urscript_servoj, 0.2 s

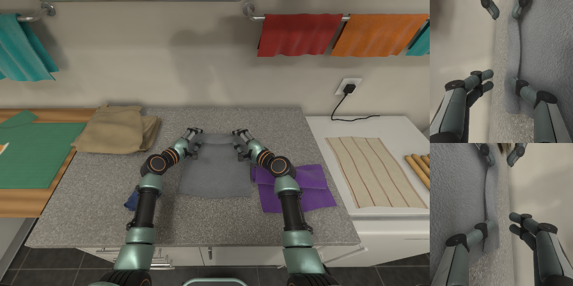R joints 5 -5 92 50 -42 -47, 629 -83 196, 79 54 -29, 34 1 94, 24, tips 0 -20 145, 12 21 147, -12 21 147. L joints 6 -8 90 48 -42 -48, 636 61 198, 78 -55 -28, -34 0 -94, 25, tips 0 20 145, 12 -21 146, -12 -21 147. Torso joints 781. Base. Head 0 50. Camera 128 0 778, 64 0 -77, 0 -100 0
servoj([0.0866, -0.0796, 1.6102, 0.8757, -0.7326, -0.8197]) # right
rq_move(206) # right
set_thumb([0.000, -0.020, 0.145]) # right
set_index([0.012, 0.021, 0.147]) # right
set_middle([-0.012, 0.021, 0.147]) # right
servoj([0.1117, -0.1371, 1.5725, 0.8429, -0.7273, -0.8389]) # left
rq_move(205) # left
set_thumb([0.000, 0.020, 0.145]) # left
set_index([0.012, -0.021, 0.146]) # left
set_middle([-0.012, -0.021, 0.147]) # left
set_torso([0.781])
set_base([0.000, 0.000, 0.0000])
set_head([-0.0017, 0.8780])

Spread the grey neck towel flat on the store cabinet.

servoj([0.0855, -0.0772, 1.5999, 0.8898, -0.7278, -0.8339]) # right
rq_move(191) # right
set_thumb([0.000, -0.027, 0.145]) # right
set_index([0.012, 0.022, 0.147]) # right
set_middle([-0.012, 0.022, 0.147]) # right
servoj([0.1116, -0.1350, 1.5639, 0.8533, -0.7231, -0.8511]) # left
rq_move(190) # left
set_thumb([0.000, 0.027, 0.145]) # left
set_index([0.012, -0.022, 0.146]) # left
set_middle([-0.012, -0.022, 0.147]) # left
set_base([0.000, 0.000, 0.0001])
set_head([-0.0017, 0.8762])
